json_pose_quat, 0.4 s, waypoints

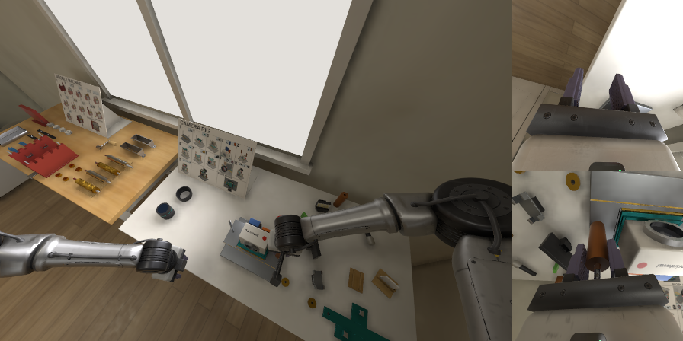R 378 -52 164, 0 0 -100, 1 100 0, 31. L 280 299 89, 0 0 -100, 100 -1 0, 44. Base. Camera 233 11 779, 59 9 -80, 16 -99 0
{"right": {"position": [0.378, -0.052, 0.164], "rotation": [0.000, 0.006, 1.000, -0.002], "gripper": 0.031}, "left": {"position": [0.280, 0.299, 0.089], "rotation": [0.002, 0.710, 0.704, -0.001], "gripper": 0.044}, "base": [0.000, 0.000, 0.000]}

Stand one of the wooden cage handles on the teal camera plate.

{"right": {"position": [0.378, -0.052, 0.162], "gripper": 0.046}}
